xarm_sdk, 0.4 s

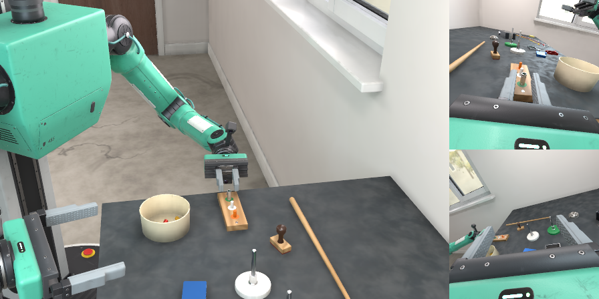R 565 -433 261, 57 82 -7, 79 -58 -21, 110. L 523 81 40, 49 -87 1, -87 -49 1, 26. Camera 972 -883 725, -38 79 -48, 90 43 0
right.set_servo_cartesian([565.2, -432.8, 261.4, -108.4, -77.2, -17.2])
right.set_gripper_position(850)
left.set_servo_cartesian([522.9, 81.4, 40.4, 45.2, -89.5, 74.3])
left.set_gripper_position(202)

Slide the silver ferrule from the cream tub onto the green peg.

right.set_servo_cartesian([565.0, -432.7, 261.5, -108.6, -77.3, -17.0])
left.set_servo_cartesian([498.3, 122.7, 69.8, 49.4, -89.5, 70.1])
